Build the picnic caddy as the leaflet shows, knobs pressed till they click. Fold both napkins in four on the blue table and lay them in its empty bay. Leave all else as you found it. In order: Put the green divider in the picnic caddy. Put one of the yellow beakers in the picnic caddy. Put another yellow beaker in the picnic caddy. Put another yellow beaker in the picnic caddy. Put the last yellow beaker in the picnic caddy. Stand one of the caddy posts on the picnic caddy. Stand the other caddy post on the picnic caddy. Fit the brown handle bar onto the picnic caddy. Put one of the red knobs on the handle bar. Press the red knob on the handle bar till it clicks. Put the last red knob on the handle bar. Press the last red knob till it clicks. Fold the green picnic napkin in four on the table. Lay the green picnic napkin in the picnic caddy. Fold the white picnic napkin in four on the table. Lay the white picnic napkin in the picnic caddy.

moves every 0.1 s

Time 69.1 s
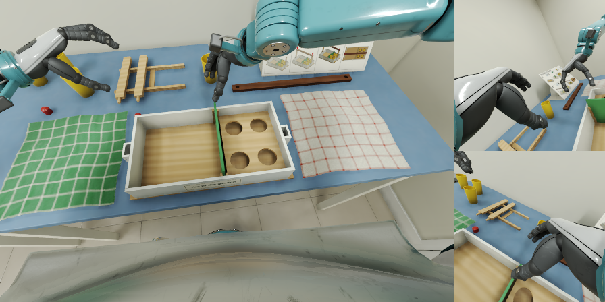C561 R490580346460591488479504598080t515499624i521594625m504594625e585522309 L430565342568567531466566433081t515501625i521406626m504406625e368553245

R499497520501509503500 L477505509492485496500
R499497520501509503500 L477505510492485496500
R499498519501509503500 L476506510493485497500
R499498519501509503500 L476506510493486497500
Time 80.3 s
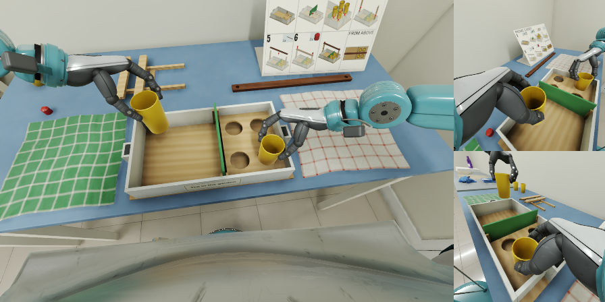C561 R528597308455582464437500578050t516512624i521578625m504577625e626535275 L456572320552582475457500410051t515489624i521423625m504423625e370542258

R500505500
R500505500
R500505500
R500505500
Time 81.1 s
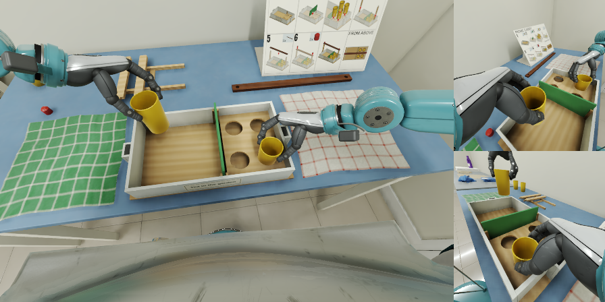C561 R528600308455582464437500578050t515512624i522578625m505577625e625536275 L456572320552582475457500410051t515489624i521423625m504423625e370542258

R500500500
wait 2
Rt501510500m499497500
Rt501506500i500495500m500498500
R501500500t500502500i500499500m500499500
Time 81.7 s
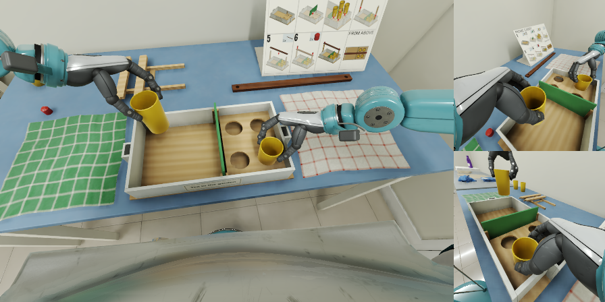C561 R528600308455582464437500578051t515512624i522578625m504578625e625536275 L456572320552582475457500410051t515489624i521423625m504423625e370542258

Rt500499500i500501500m501501500
Rt500499500i500502500m500502500
Rt500498500i500502500m500502500
Rt500498500i500503500m500503500
Rt500494500i500507500m500508500
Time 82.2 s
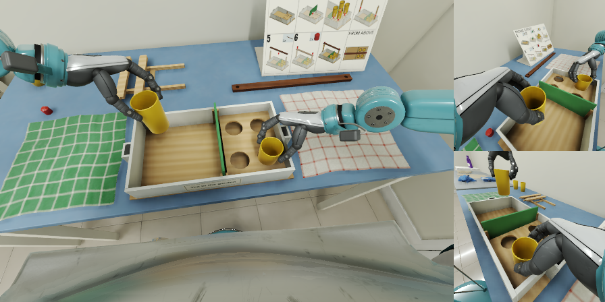C561 R528600308455582464437500578057t515509624i522581625m505581625e625536275 L456572320552582475457500410051t515489624i521423625m504423625e370542258

Ri500508500m500508500
Rt500496500
Rt500499500
Ri499501500
hold
R500498500
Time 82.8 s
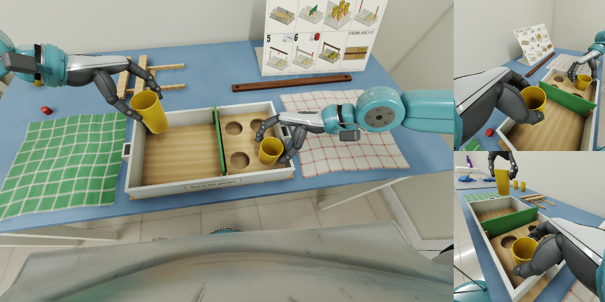C561 R528600308455582464437500578068t515505624i521589625m504588625e625536275 L456572320552582475457500410051t515489624i521423625m504423625e370542258

R501491500
R502482501
R503474500
R506470501t500499500i500501500m500502500
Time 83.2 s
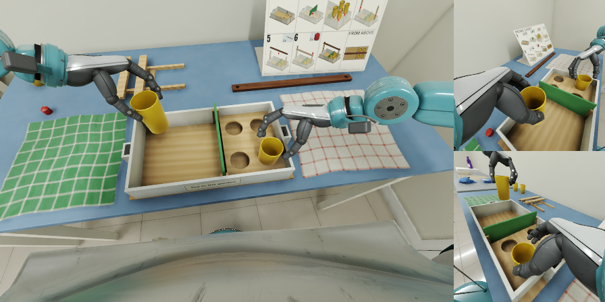C561 R529593308455582464437500578068t515505624i521589625m504588625e627534273 L456572320552582475457500410051t515489624i521423625m504423625e370542258

R513472503501500499500
R521477506501500498500 L502500499
R527485509502500498500 L508500498500498500500
R530491510502500498500 L515500496500496500500
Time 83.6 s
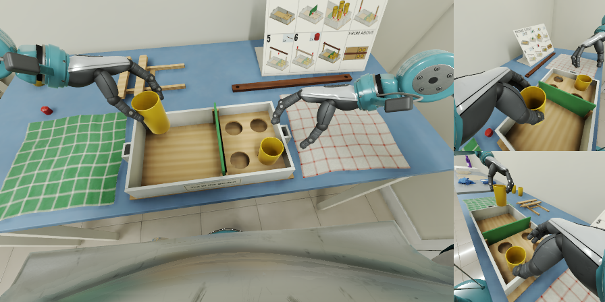C561 R537583310457584466437500578070t515504624i521589625m504590625e630532265 L457572319552582476458500409051t515489624i521423625m504423625e370542259

R532493510502500497500 L522499494500495500500
R532493510502500497500 L526499492500494500500
R531494511502500497500 L527500491500493500500
R531494510502500497500 L528500491500493500500
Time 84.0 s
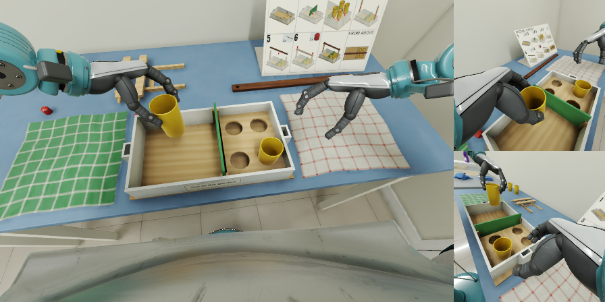C561 R551580315460586468437500578070t515504624i521589625m504590625e632533257 L468572317554582481466500406051t515489624i521423625m504423625e372543263

R532493510502500497500 L528499491500493500500
R532494510502500497500 L528499492500493500500
R531494511502500497500 L528499492500493500500
R531494511502500497500 L528500491500494500500
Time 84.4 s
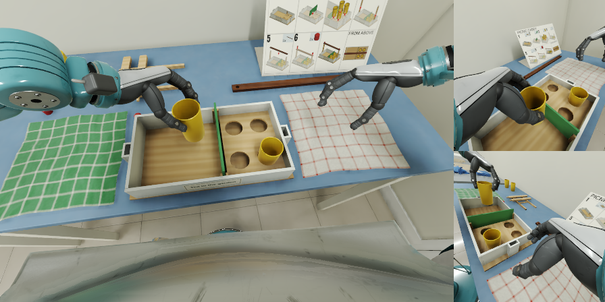C561 R565577319464589471437500578070t515504624i521589625m504590625e633533253 L480571313556582486476500403051t515489624i521423625m504423625e379545273

R532493510502500497500 L528500491500494500500
R532493510502500497500 L528500491500493500500e526504528
R531493510502500497500 L528499492500493500500
R531494510502500497500 L528499492500493500500
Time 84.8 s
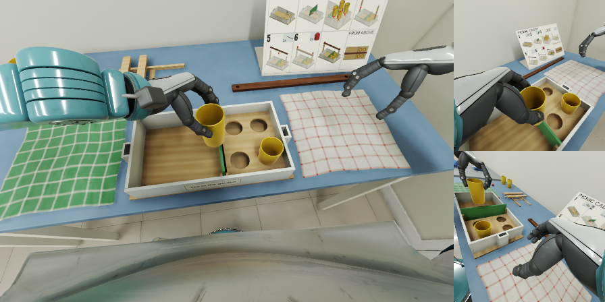C561 R579574324468591474437500578070t515504624i521589625m504590625e634533251 L492571309557582492485501401051t515489624i521423625m504423625e389548284

R531494510502500497500 L528501491499494500500
R531493510502500497500 L527505491500495500500
R529494510502500497500 L525511493500497500500
R525495509502500497500 L521516494
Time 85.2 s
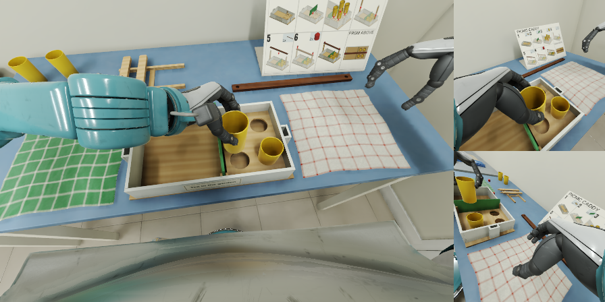C561 R593571328471593477437500578070t515504624i521589625m504590625e634533252 L504573306557582496493500400051t515489624i521423625m504423625e404552293

R519496506502500498500 L513522495e514514502
R513497504 L507526497e505515497
L502527499e500516493
L500524500e498515492
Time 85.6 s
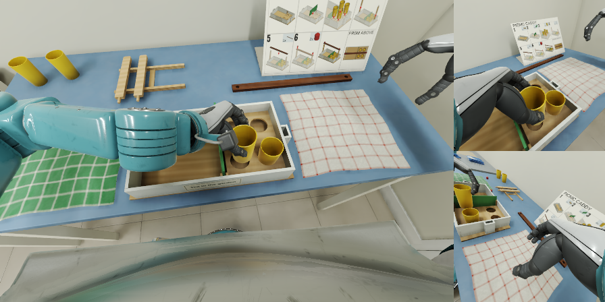C561 R599570330473594478437500578070t515504624i521589625m504590625e633532253 L508584305557582496493500400051t515489624i521423625m504423625e407558293

R500500500 L500518500e498510494
L500512500
L499506500t501490500i499506500m501505499
hold
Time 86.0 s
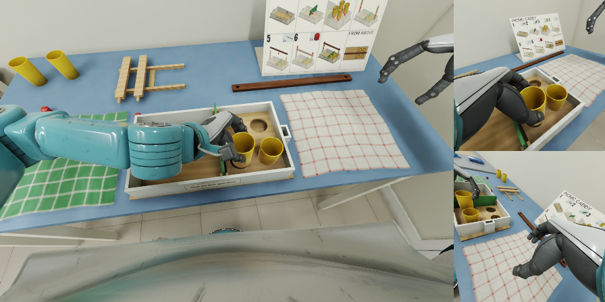C561 R599570330473594478437500578070t515504624i521589625m504590625e633532253 L508590305557582496493500400051t515489624i521423625m504423625e407562291

hold
hold
L500500500
L500502501
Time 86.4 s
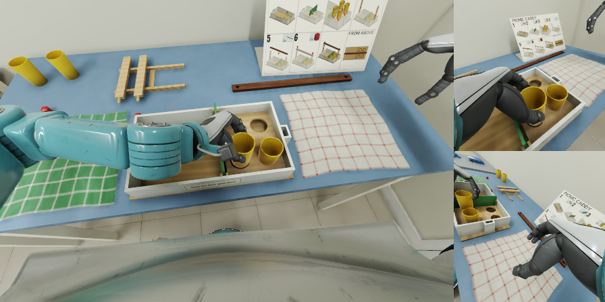C561 R599570330473594478437500578070t515504624i521589625m504590625e633532253 L508590305557582496493500400051t516489625i521423626m505423625e406562291

L500504502
L500505502
L500505501
L499505500
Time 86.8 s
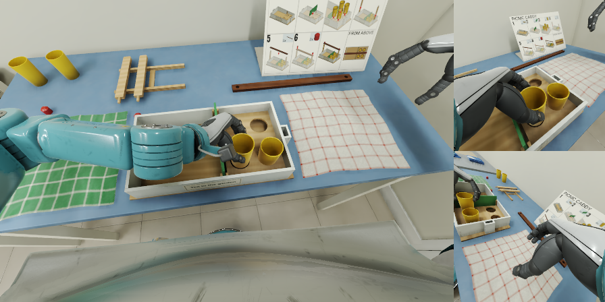C561 R599570330473594478437500578070t515504624i521589625m504590625e633532253 L508592305557582496493500400051t516489625i521423626m505423625e406563290

L499505500
L500505500
L500506500
L500506500
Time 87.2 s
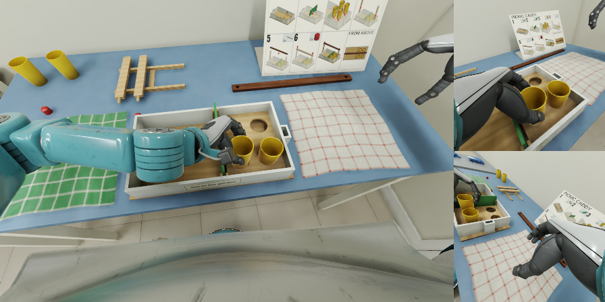C561 R599570330473594478437500578070t515504624i521589625m504590625e633532253 L508594305557582496493500400051t516489625i521423626m505423625e406564289

L500505500
L500505500
L500505500
L500505500
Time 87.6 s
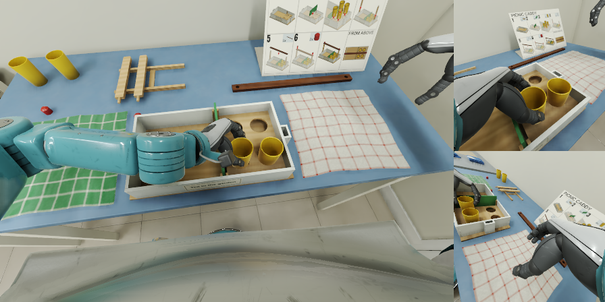C561 R599570330473594478437500578070t515504624i521589625m504590625e633532253 L508597305557582496493500400051t516489625i521423626m505423625e406566289

L500505500
L500505500
L500505500
L500505500
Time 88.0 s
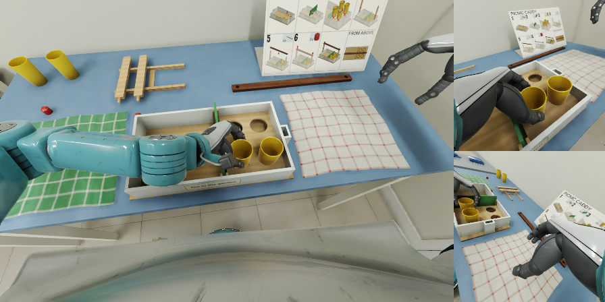C561 R599570330473594478437500578070t515504624i521589625m504590625e633532253 L508599305557582496493500400051t516489625i521423626m505423625e406567288

L500505500
L500505500
L500505500
L500500500
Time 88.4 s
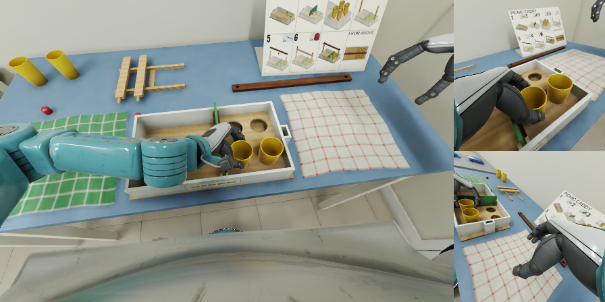C561 R599570330473594478437500578070t515504624i521589625m504590625e634532253 L508600306557582496493500400051t516489625i521424626m505424625e405568287

hold
hold
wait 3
Lt499490499i500505499m500504499
Lt499496500i500502500m500502500
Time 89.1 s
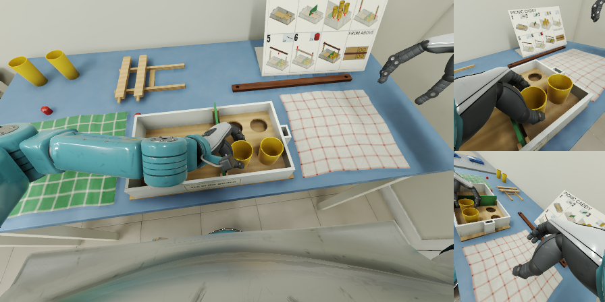C561 R599570330473594478437500578070t515504624i521589625m504590625e633532253 L508600306557582496493500400051t516489625i521424626m505424625e406568287

Lt500501500i500499500m500499500
hold
Lt500502500i500498500m500498500
Lt500502500i500498500m500498500
Lt500504500i500496500m500496500
Lt500507500i500490500m500490500
